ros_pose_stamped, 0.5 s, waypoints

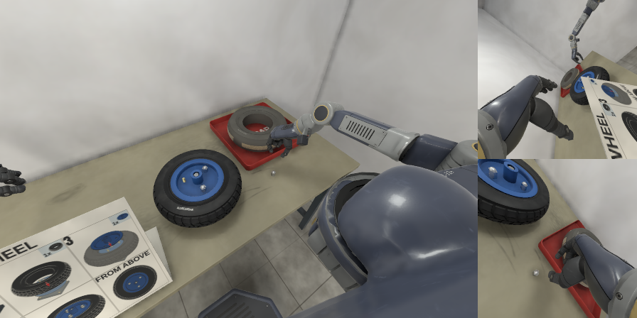R 444 -427 944, 0 0 -100, 90 43 1, 18, tips 14 24 124, 15 71 126, 6 43 74, -10 41 66, -21 39 59. L 474 255 1142, 25 -45 -86, -1 88 -47, 96, tips 15 12 123, 21 -105 125, 4 -106 125, -13 -107 122, -29 -105 102. Base. Camera 100 -42 1454, 57 -35 -74, -53 -85 0
right_pose: {position: {x: 0.4438, y: -0.4273, z: 0.9435}, orientation: {x: 0.532, y: 0.847, z: 0.003, w: 0.001}}
right_gripper: {position: 0.0179}
right_thumb: {thumb_x: 0.0144, thumb_y: 0.0239, thumb_z: 0.1241}
right_index: {index_x: 0.0149, index_y: 0.0705, index_z: 0.1255}
right_middle: {middle_x: 0.0061, middle_y: 0.0430, middle_z: 0.0743}
right_ring: {ring_x: -0.0096, ring_y: 0.0406, ring_z: 0.0657}
right_little: {little_x: -0.0210, little_y: 0.0392, little_z: 0.0592}
left_pose: {position: {x: 0.4738, y: 0.2547, z: 1.1423}, orientation: {x: -0.037, y: 0.963, z: -0.239, w: 0.120}}
left_gripper: {position: 0.0960}
left_thumb: {thumb_x: 0.0146, thumb_y: 0.0122, thumb_z: 0.1229}
left_index: {index_x: 0.0211, index_y: -0.1046, index_z: 0.1246}
left_middle: {middle_x: 0.0044, middle_y: -0.1060, middle_z: 0.1250}
left_ring: {ring_x: -0.0128, ring_y: -0.1070, ring_z: 0.1216}
left_little: {little_x: -0.0286, little_y: -0.1046, little_z: 0.1020}
base: {forward: 0.0000, left: 0.0000, turn_left: 0.000}

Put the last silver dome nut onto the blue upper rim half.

right_pose: {position: {x: 0.4423, y: -0.4313, z: 0.8202}, orientation: {x: 0.522, y: 0.853, z: 0.001, w: 0.000}}
right_gripper: {position: 0.0183}
right_thumb: {thumb_x: 0.0145, thumb_y: 0.0238, thumb_z: 0.1241}
right_index: {index_x: 0.0147, index_y: 0.0702, index_z: 0.1255}
right_middle: {middle_x: 0.0060, middle_y: 0.0432, middle_z: 0.0747}
right_little: {little_x: -0.0208, little_y: 0.0392, little_z: 0.0593}
left_pose: {position: {x: 0.4742, y: 0.2546, z: 1.1418}, orientation: {x: -0.037, y: 0.963, z: -0.239, w: 0.120}}
left_thumb: {thumb_x: 0.0147, thumb_y: 0.0117, thumb_z: 0.1232}
left_index: {index_x: 0.0211, index_y: -0.1058, index_z: 0.1245}
left_ring: {ring_x: -0.0127, ring_y: -0.1064, ring_z: 0.1215}
left_little: {little_x: -0.0286, little_y: -0.1053, little_z: 0.1018}
